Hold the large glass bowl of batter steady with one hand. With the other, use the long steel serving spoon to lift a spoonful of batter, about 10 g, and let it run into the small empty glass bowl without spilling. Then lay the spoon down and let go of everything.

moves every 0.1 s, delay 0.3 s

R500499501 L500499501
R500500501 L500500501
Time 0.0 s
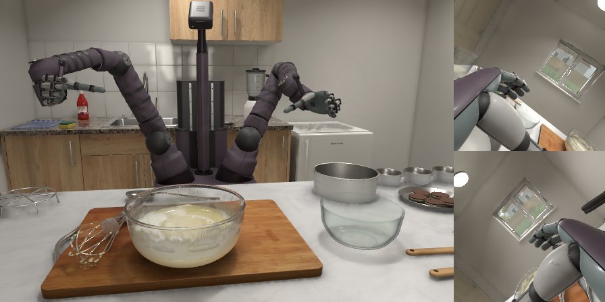C512 R414504472594504466467482407114t515476637i521609641m504609641r487610636l472611618e398486596 L564520511446522419422521558114t515524637i521391641m504391641r487390636l472389618e567494659

hold
Re499494498 Le504495499
Re499490497 Le506492498
Re498487496 Le508488497
Re498485495 L500501501e508487496
R500500501e497483495 Le509484496
Re497481493 Le510482494
Re496480492 Le511480493
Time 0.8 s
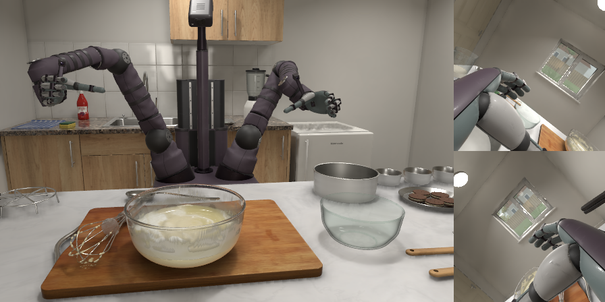C512 R413504472594504466467483407114t515476637i521609641m504609641r487610636l472611618e397484596 L564520511446522419422521558114t515524637i521391641m504391641r487390636l472389618e568492658

Re496479491 Le511478492
Re496478491 Le510477491
Re496478491 Le510477490
Re496479490 Le509476489
Re495479490 Le509476488
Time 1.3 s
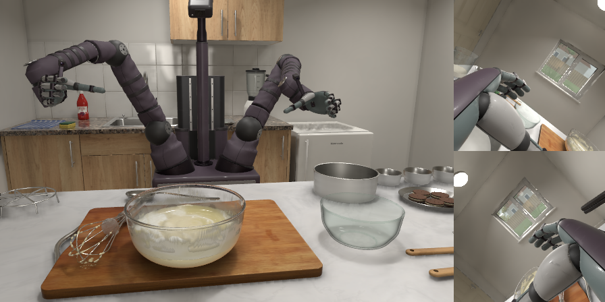C512 R413504472594504466467482407114t515476637i521609641m504609641r487610636l472611618e396475593 L564520511446522419422521558114t515524637i521391641m504391641r487390636l472389618e572484656

Re495479489 Le508475487
Re495480489 Le508474486
Re495481490 Le506475486
R500499501e495484491 L500499501e505478486
R500498501e496486492 Le506482489
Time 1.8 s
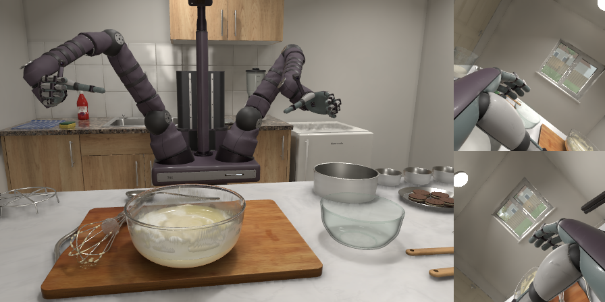C512 R413504472594504466467482407114t515476637i521609641m504609641r487610636l472611618e394466589 L564520511446522419422521558114t515524637i521391641m504391641r487390636l472389618e577474651

Re497488493 Le510491494
Re498491494 Le514498498
hold
hold
hold
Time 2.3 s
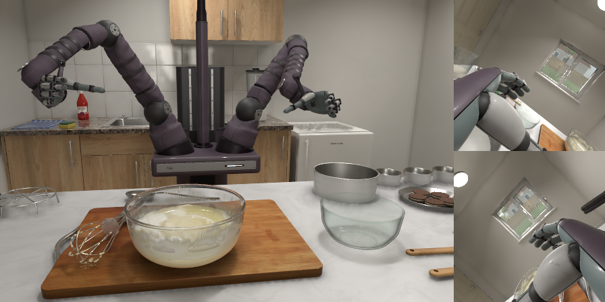C512 R413504472594504466467483407114t515476637i521609641m504609641r487610636l472611618e392459585 L564520510446522419422521558114t515524637i521391641m504391640r487390636l472389618e580465646

hold
hold
R501498501t500501500i500499500m500499500r500499500l500499500 L499499501t500499500i500501500m500501500r500501500l500501500e503500500
R504500498497500504500t500511502i500488500m500488500r500488500l501490503 L490501498501502497500t500489502i500512500m500512500r500512500l501510503e502497495
R508502494494500507500t500512502l501489502 L478504495503503493500t500488502l500511502e497492487
R512504490491499512500t500516501i500489500m500488500r500488500l500485501 L463508490506506488500t500484501i500512500m500512500r500512500l500515501
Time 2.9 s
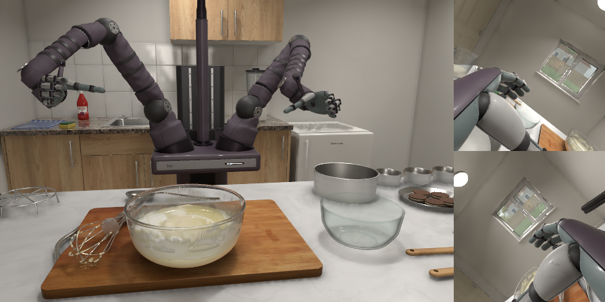C512 R413504472594504466467483407114t515476637i521609641m504609641r487610636l472611618e392458584 L564520511446522419422521558114t515524637i521391641m504391641r487390636l472389618e582466646

R515506487489499516500t500514500i500488500m500488500r500488500l500488500 L452511487508507485500t500486500i500512500m500512500r500512500l500512500
R518506485487499519500t500512500i500488500m500488500r500488500l500489500 L446513485509508483500t500488500i500512500m500512500r500512500l500512500
R519507484486499520500t500512500i500488500m500488500r500488500l500488500 L443513485509509482500t500488500i500512500m500512500r500512500l500512500
R519507485486498519500t500511500i500488500m500488500r500488500l500488500 L443513485509509481500t500489500i500512500m500512500r500512500l500512500
R519506485486499519500t500510500i500488500m500488500r500488500l500488500 L444513485509509481500t500490500i500512500m500512500r500512500l500512500
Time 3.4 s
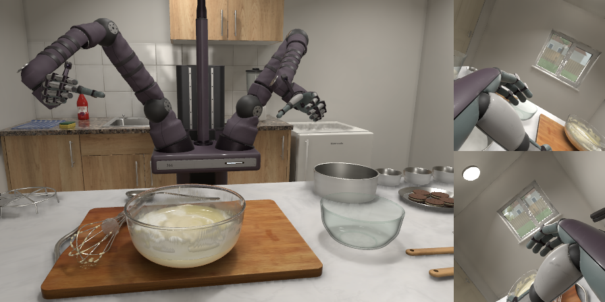C512 R418506468593514466472468410079t515497639i521591641m504591641r488591636l473591621e392459581 L551524507444536425429527565079t515503639i521410641m504409641r488409636l473409621e578460639

R520506486486499519500t500507500i500488500m500488500r500488500l500495500 L444514485509509482500t500493500i500512500m500512500r500512500l500512500
R520506485486499520500t500505500i500495500m500495500r500495500l500495500 L444514485509509482500t500495500i500512500m500512500r500512500l500512500
R520507485487499520500t500499500i500499500m500500499r500496500 L444513485509509482500t500496500i500512500m500512500r500512500l500505500e446487470
R520507485487499520500t500502500i500495499m500498499 L444513485509509481500t500495500i500505500m500505500r500505500l500505500e440490473
R521507486486499519500t500499500i500498500m500497500 L443513486509509481500t500494500i500504500m500504500r500504500e432493476
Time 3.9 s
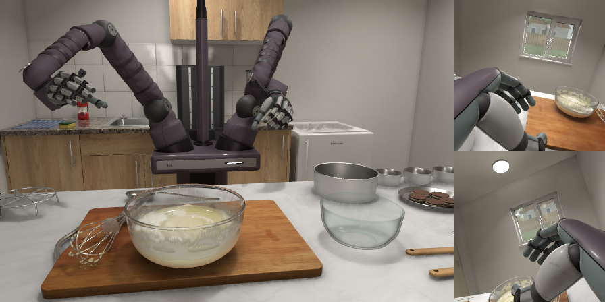C512 R426510461587533462486443419045t515511640i521572641m504572641r488572636l473576621e393461575 L527532500449560439447534578045t515489640i521429641m504429641r488428636l472429621e558449622

R521508485486498520500t500499500m500501501 L443513486509509481500t500502500i500501500m500501500e424498479
R525509482488498520500t500512499i500494499m500497500 L442513485509509482500t500494499i500506499m500504499e416503483
R528510478490498521500t500501500i500500499m500499500 L443514484509509482500t500495500i500501500m500501500e409511487
R535513474492497522500t500508499i500497499m500496499 L442517484509509482500
R539516470494497523500t500496500i500504501m500501500 L444522484508509482500t500495499i500501499m500501499
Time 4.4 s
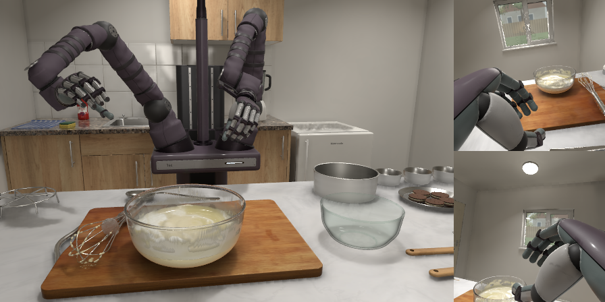C512 R434515453575549456508427432043t515512640i521569641m504571641r488570636l473573621e395463570 L503539494461580455468534588031t515484640i521438641m504438641r487438636l472435621e531445610

R544518465497497524500 L451530484507507485500t500499500i500499500m500499500
R547521462500497524500 L461538485506506488500m500499500
R548524460501497522500 L474544487504504492500
R547529461501498520500 L485546489502502495500
R540534466501499516500 L493541492501501498500
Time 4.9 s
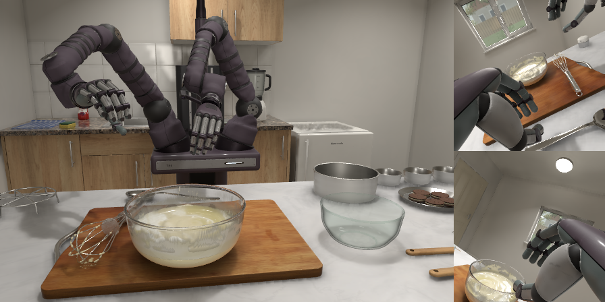C512 R449523440558567454535428440038t515515639i521569641m504569640r488570636l473573621e401466561 L480550487479593470488528595022t515476639i521440640m504439640r488438636l472436621e493453604

R533537472501499511500 L497532495
R523535480500500506500 L500519497
R516530486500500503500
R509518493
hold
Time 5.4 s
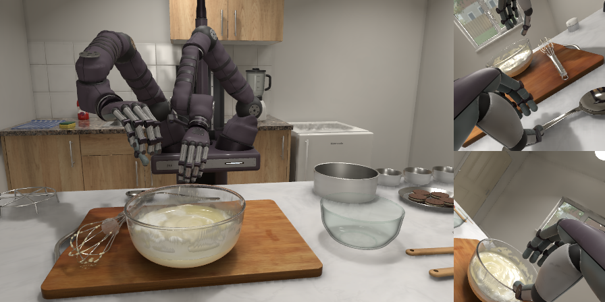C512 R465538424541580457554440441039t515515639i521569641m504570640r488570636l473573621e416475546 L474567483484595474493525597023t515477639i521439641m504438640r488438636l472436621e482463593

hold
hold
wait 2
R501498502 L501498502
hold
hold
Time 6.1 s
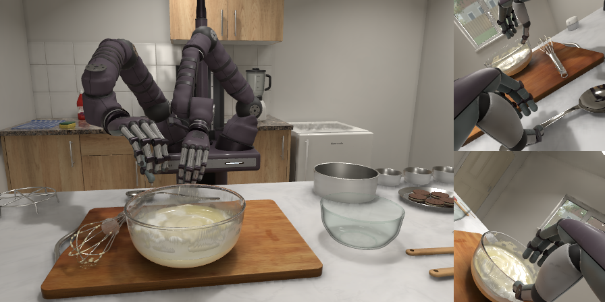C512 R468545421540581457555441441039t515515639i521569641m504570640r488570636l473573621e419480541 L474569482484595474493525596023t515477639i521439641m504438640r488438636l472436621e482464591

R502498502
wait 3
R500500501t500505500i500495500m500495500r500495500l500495500
R500502500 L500501500
R500505499t500500501i500499500m500499500 L499503499
R500506499t500506499i500497499m500499500 L499505499
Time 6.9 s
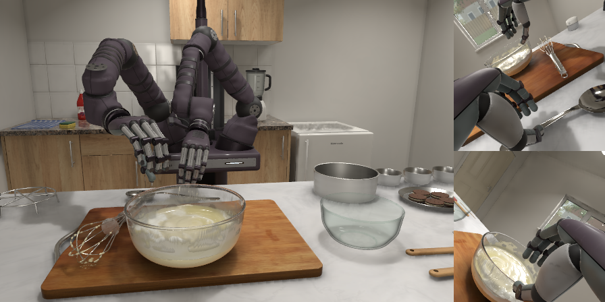C512 R468544422540581457555441441039t515515639i521569641m504570640r488570636l473573621e419480541 L474569483484595474493525596023t515477639i521439641m504438640r488438636l472436621e482464591

R500506499t500499500i500499500m500501500 L499505499
R500505499t500506499i500496499m500498500 L499504500
R501505499t500499500i500501500 L499504500
R501505499 L499504499
R501505500i500502501 L500505500
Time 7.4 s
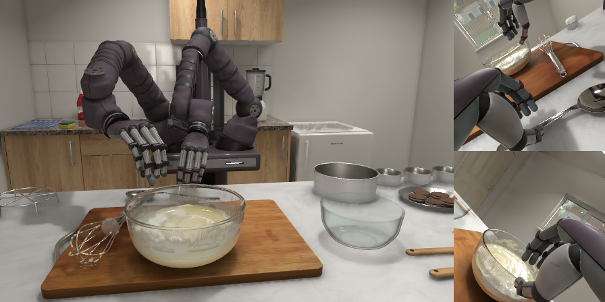C512 R468547421540581457555441441029t515520639i521564640m504566640r488565636l473568621e419481540 L473570482484595474493525596023t515477639i521439641m504438640r488438636l472436621e482465590

R501506500 L500505500
R501506501 L500505501
R501506501 L500505501
R500506501 L501505501
R500506501 L501505501
